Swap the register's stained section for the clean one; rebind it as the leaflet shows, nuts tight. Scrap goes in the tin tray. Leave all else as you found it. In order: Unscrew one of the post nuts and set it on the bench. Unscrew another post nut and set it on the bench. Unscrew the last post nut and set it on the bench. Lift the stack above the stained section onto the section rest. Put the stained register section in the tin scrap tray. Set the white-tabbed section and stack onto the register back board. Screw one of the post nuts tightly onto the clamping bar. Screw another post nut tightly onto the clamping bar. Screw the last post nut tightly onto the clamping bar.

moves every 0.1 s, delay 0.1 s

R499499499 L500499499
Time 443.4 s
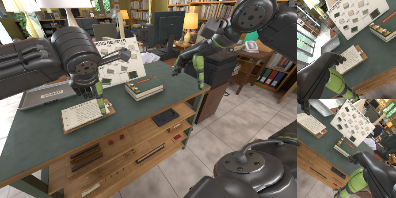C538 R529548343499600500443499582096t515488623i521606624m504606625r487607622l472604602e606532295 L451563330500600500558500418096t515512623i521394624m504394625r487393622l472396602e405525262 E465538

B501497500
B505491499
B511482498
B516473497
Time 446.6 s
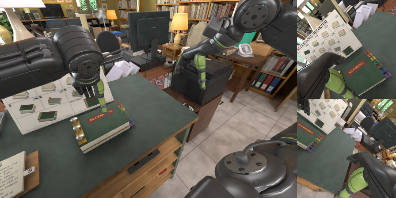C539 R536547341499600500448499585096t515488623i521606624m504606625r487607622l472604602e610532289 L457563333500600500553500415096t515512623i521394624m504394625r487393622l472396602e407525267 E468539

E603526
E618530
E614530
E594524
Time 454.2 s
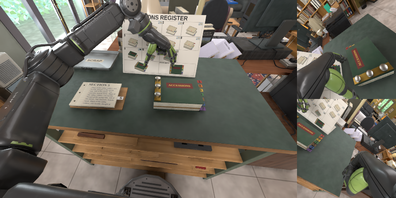C549 R598545295498600501510499599000t522544580i517548625m506544574r490540566l478539560e624531208 L507568361500600500400500495096t515512623i523394624m506394625r490460566l479461559e427547320 E507549

R498509514501488507500t499500500
R495513519502485508500e510528521
R491514524504482509500e510532527
R487516529505479509500e508532533
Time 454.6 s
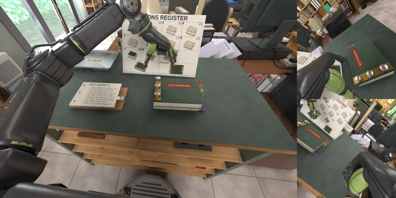C549 R597549301489599502494498600000t521544580i517548625m506544575r490540566l478539560e627538214 L507568361500600500400500495096t515512623i523394624m506394625r490460566l479461559e427547320 E507549

R481518533506477508500e505531539
R475518537507475507500
R468518539508474506500e498525547
R462517539509474505500e494515544
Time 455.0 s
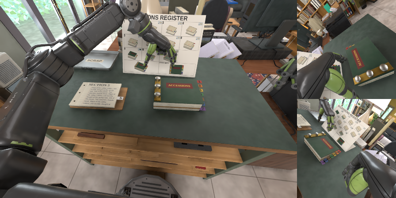C549 R587558318474597504457485589000t521544580i517548625m506544575r490540566l478539560e629556237 L507568360500600500400500495096t515512623i523394624m506394625r490460566l479461559e426547320 E507549

R456514538510475504500e490515547
R452513536510476503500e486513549
R450512532510477501500e483510547
R451510527510479500500e481505544
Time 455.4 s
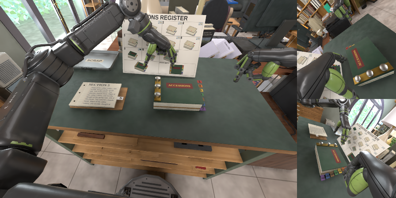C549 R568565334468594506428472564000t521544580i517548625m506544575r490540566l478539560e623561258 L507568360500600500400500495096t515512623i523394624m506394625r490460566l479461559e426546320 E507549

R455507522510482499500e481502538
R459505517509484499500e482498533
R466504512507488499500e485498525
R474503509506491499500e487498520 L499498499
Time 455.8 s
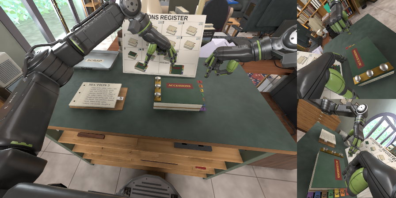C549 R549569344467594509414466538000t521544580i517548625m506544575r490540566l478539560e616561272 L507568360500600500400500495096t515512623i523394624m506394625r490460566l479461559e427546320 E507549

R484502505504494499500e491499513
R492500502e496498506
Re499501501
hold
